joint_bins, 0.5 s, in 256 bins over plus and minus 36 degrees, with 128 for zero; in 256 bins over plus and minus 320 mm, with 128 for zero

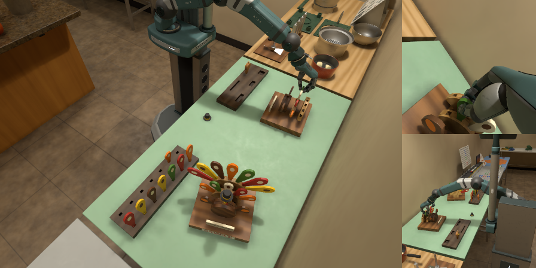R joints -96 60 55 26 -11, -34 766 149, 11 7 -99, -26 96 4, 2, tips 16 38 124, 21 56 126, 4 55 126. Torso joints 728. Base. Camera 942 914 920, -48 -37 -80, -62 78 1

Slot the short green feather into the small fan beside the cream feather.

128 128 128 128 128 33 127 119 131 128 135 130 127 133 130 128 128 128 128
